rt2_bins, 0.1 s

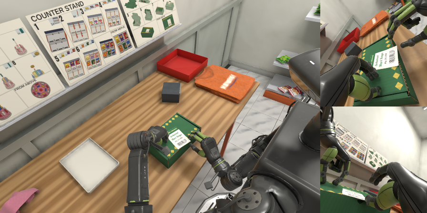R 361 22 114, 92 -10 -37, 33 -26 91, 32, tips 15 23 125, 24 70 126, 6 70 126, -10 40 66, -21 39 59. L 460 112 96, 4 -14 -99, -25 96 -15, 20, tips 15 -29 125, 23 -64 125, 6 -64 125, -10 -41 66, -21 -39 60. Base. Camera 94 445 816, 53 -49 -70, -72 -69 -6

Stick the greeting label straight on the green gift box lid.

0 127 128 126 119 130 128 182 128 126 128 128 129 128 128 129 128 128 128 128 128 128 128 127 128 128 128 128 128 202 128 128 128 128 128 128 128 128 128 128 128 128 128 128 128 128 128 128
